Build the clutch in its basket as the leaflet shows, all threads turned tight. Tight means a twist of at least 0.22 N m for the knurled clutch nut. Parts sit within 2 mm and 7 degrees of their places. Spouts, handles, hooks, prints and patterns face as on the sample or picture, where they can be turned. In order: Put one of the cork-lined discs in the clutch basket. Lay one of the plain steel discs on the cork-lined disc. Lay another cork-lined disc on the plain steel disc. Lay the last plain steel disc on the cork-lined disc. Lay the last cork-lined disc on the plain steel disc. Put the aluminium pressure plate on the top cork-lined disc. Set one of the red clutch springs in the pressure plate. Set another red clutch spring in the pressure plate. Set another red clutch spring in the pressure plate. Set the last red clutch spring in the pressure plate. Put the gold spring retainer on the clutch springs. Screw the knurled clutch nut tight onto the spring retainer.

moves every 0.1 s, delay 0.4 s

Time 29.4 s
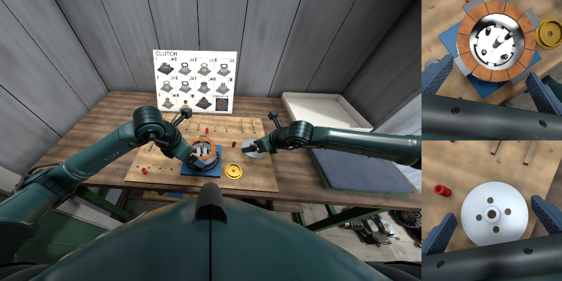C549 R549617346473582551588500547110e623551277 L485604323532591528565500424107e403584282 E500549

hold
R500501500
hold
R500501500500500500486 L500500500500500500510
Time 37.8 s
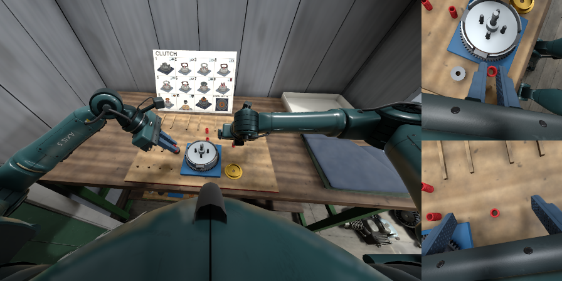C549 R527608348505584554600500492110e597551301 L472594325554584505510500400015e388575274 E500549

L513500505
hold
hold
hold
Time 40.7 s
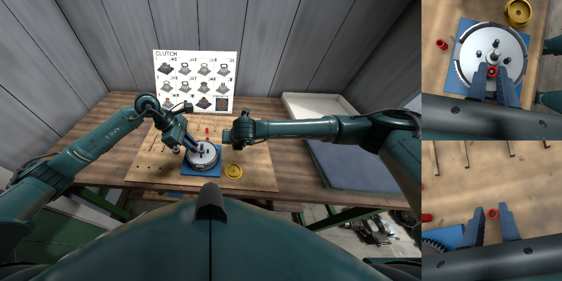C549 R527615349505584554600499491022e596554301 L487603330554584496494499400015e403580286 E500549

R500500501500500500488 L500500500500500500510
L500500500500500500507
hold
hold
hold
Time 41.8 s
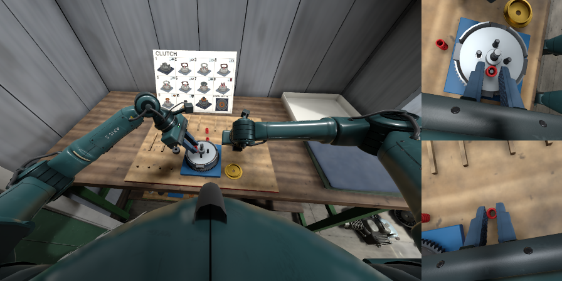C549 R527616349505584554600499491015e596555301 L487603330554584496494499400022e403580286 E500549

L483497506500485507500
L482501506499483508500
L482501506499483508500
L483501506498483508500
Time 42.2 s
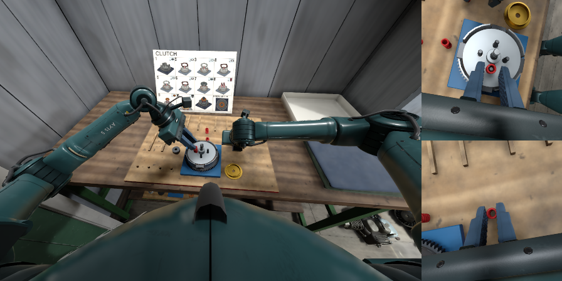C549 R527616349505584554600499491015e596555301 L485598330552585499499499400022e402577287 E500549

L482501505497483508500
L482501505497483507500
L482501505497483507500
L483501505496483507500
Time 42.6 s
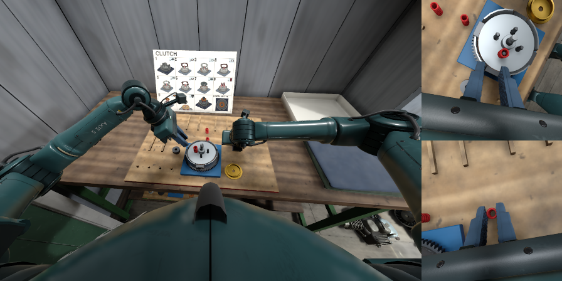C549 R527616349505584554600499491015e596555301 L478597333542590509522500403022e398574286 E500549

L482502504496483507500
R500496500 L482502504495483507500
R499488499 L482502504495483507500
R494480498 L483502503495483506500
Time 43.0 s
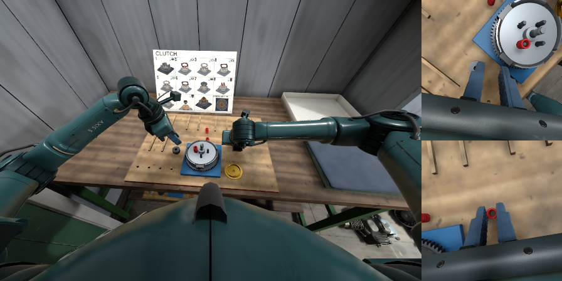C549 R527616349505584554600499491015e596555301 L470597335529595514546499411022e397572287 E500549

R485473495e490486508 L483503503494483506500e497488504
R475469491 L483504503493483505500e494481505
R468466489 L483504503493483505500e494482504
R463470487 L482505502494484504500e495486502
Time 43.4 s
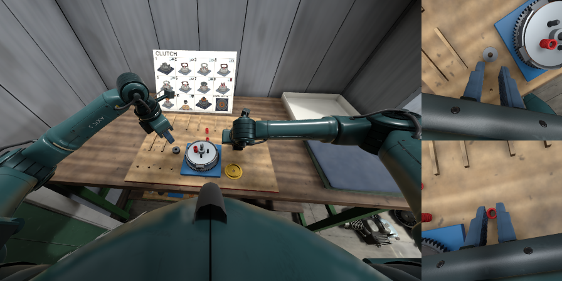C549 R527614349505584555600500491015e596554301 L462598337515598513568499426022e397570288 E500549

R459474486 L480506503494485504500e494491499
R459482485 L480508504495489502500e494495497
R461489486 L483509504498495501500
R469495489 L489506503
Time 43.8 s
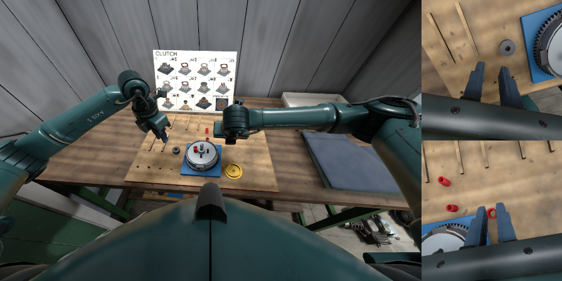C549 R518601345505584554600500491015e589548306 L455600338505600506584499446022e396564290 E500549

R478499492499500501500 L495503501
R488501496
R495501498
hold
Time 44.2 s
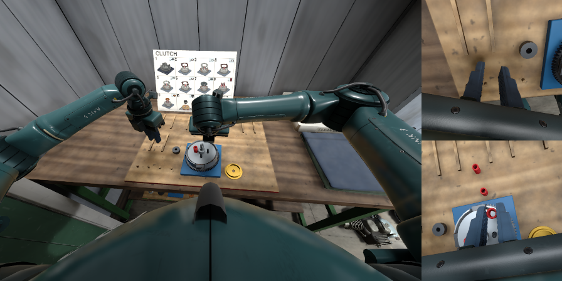C549 R501593339505584554600499491015e573545311 L447603339501600500592499460022e393562288 E500549

hold
hold
R501504500501500500500 L500500500500500500520
R501507500502500500500
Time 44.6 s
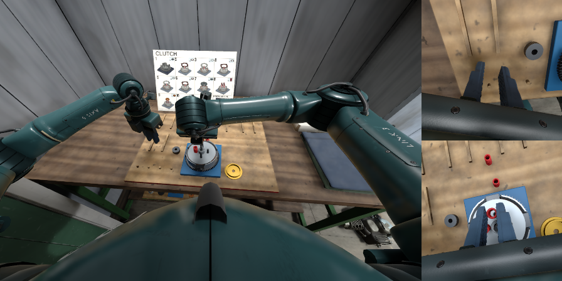C549 R494592337505584554600500491015e566546312 L445604340501600500592500460022e392562288 E500549

R500509500
R500510500
R500512500
R500513500
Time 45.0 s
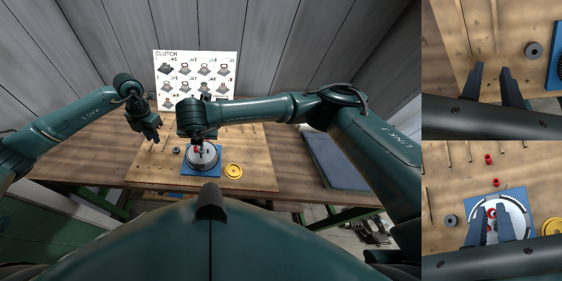C549 R494593337505584554600500491015e567546312 L446604340501600500592500460025e393562288 E500549

R500513500
R500511500
R500507500
hold
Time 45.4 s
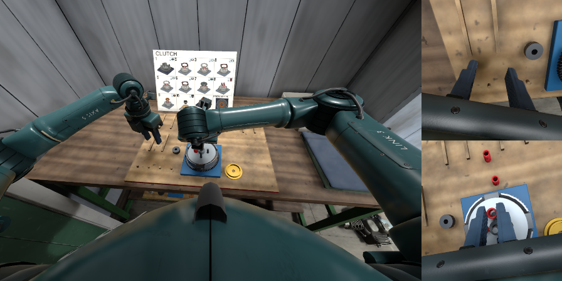C549 R494598337505583555600500491015e566549312 L446604340501600500592500460042e393562288 E500549

hold
hold
R500500500500500499510
R500500500500500500507
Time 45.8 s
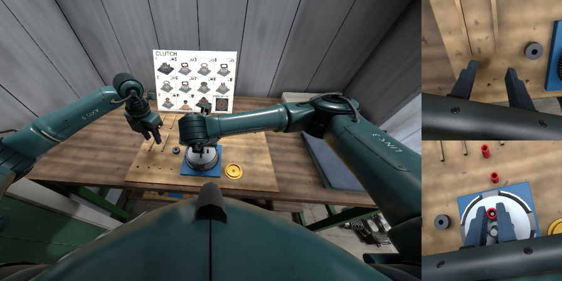C549 R494602337505583555600500491015e566551311 L445604340501600500592500460042e392562288 E500549

hold
hold
hold
hold
R500494500
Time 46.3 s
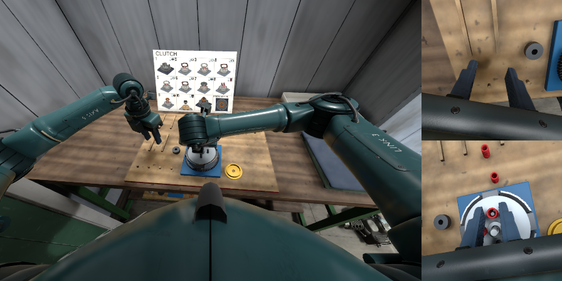C549 R494602337505583555600500491022e566551311 L446604340501600500592500460042e393562288 E500549

R500485500
R501481506
R502485516
R503495528
R504507538
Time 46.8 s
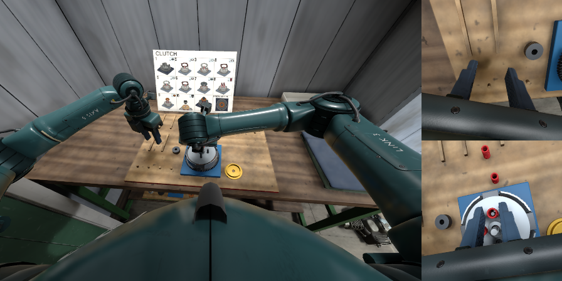C549 R494601337505583555600500491022e566551311 L445604340501600500592500460042e392562288 E500549

R505516544
R504519544499500500500
R504519541e494504500
R503518535
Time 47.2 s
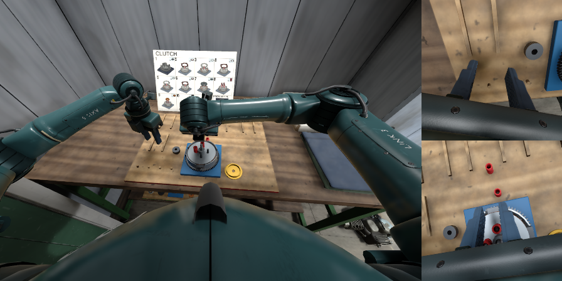C549 R495595343505583555600500491022e567547312 L445604340501600500592500460042e392562288 E500549

R503516527
R501512517
R501507509
R500503503
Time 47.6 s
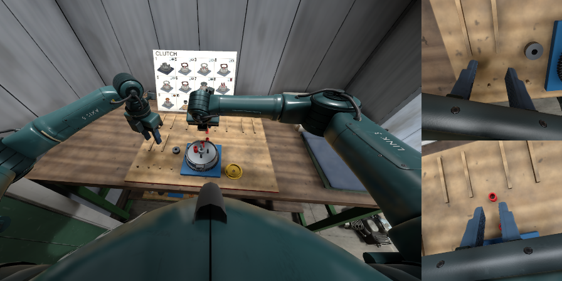C549 R497603363505584554600500491022e566550311 L446604340501600500592500460042e393562288 E500549

hold
hold
hold
hold
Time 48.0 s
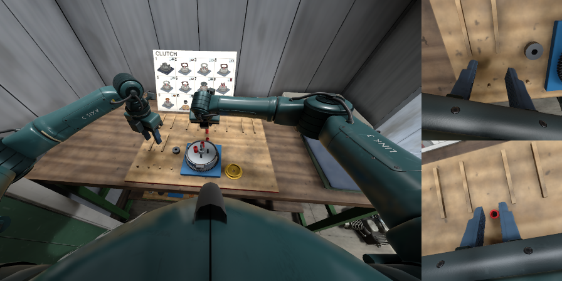C549 R498608370505584554600500491022e564552311 L446604340501600500592500460042e393562288 E500549

R500507499
R500514498
R499516499
R499513499
R500510500
R501508500
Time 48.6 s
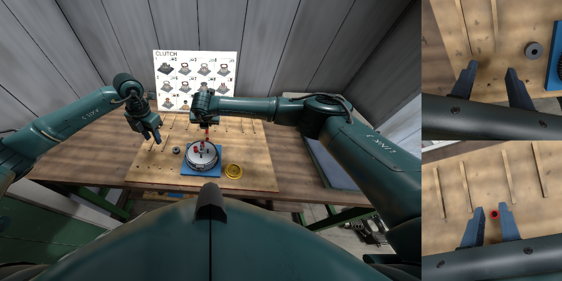C549 R498609370505584554600500491022e564552311 L445604340501600500592500460042e393562288 E500549

R500505500
hold
hold
hold
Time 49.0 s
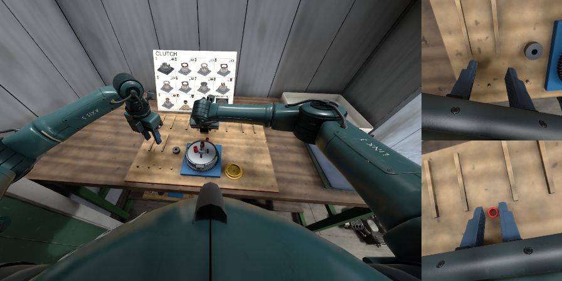C549 R498615370505584554600500491022e563555311 L446604340501600500592500460042e393562288 E500549

R500500500500500500488
hold
hold
hold
hold
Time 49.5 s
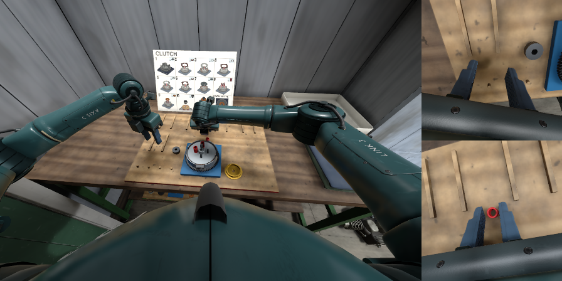C549 R498616370505584554600500491022e563556310 L445604340501600500592500460042e392562288 E500549

hold
R500492500
R500478499
R500463496
R500453490
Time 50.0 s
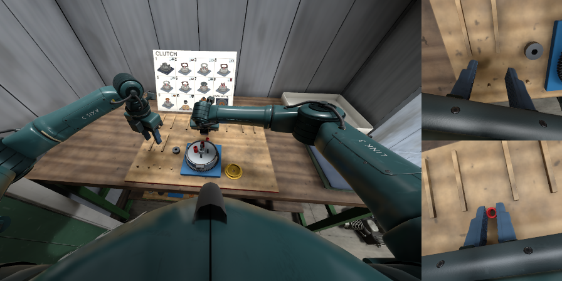C549 R498616370505584554600500491015e563556310 L445604340501600500592500460042e392562288 E500549

R499451481
R497455470
R496464460
R496475452e502484501
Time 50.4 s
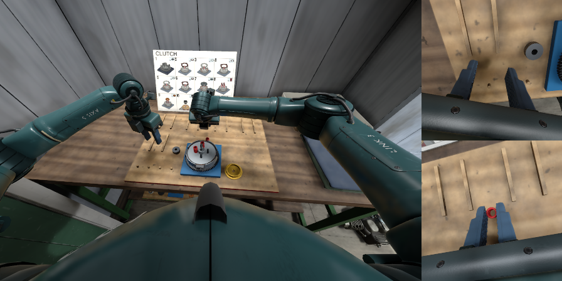C549 R498605368505584554600500491015e564552311 L445604340501600500592500460042e392562288 E500549

R495485447e499490501 Le501500501
R494492444
R494501447
R495515455
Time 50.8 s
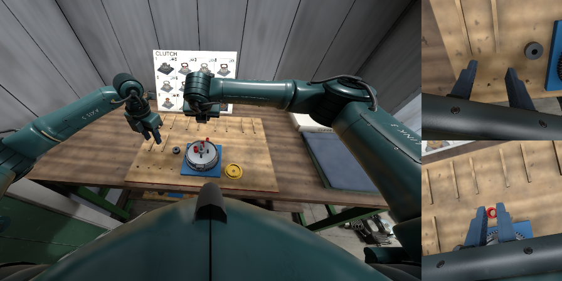C549 R496587354504584555600500491015e568543312 L445603340501600500592500460042e393562288 E500549

R497521469e491500501
R498521483e493496500
R500514494e497498500
R500507498e500502500
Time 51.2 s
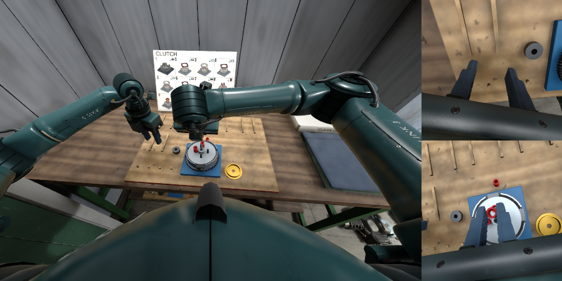C549 R494584334504583555600501491015e566541312 L446604340501600500592500460042e392562288 E500549

R500503500
hold
L500500500
R500502500
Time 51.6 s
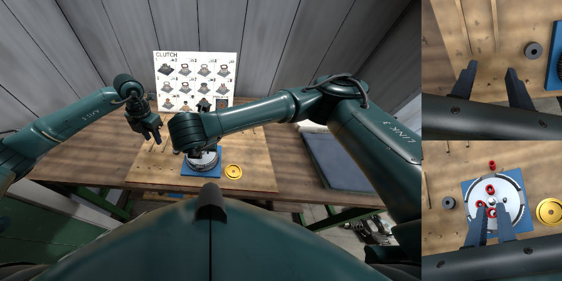C549 R493593325505584555600500491015e563541313 L445604340501600500592500460042e392561288 E500549

R499505499501500499500
R499508499
R500509499
R500510500
R500512500
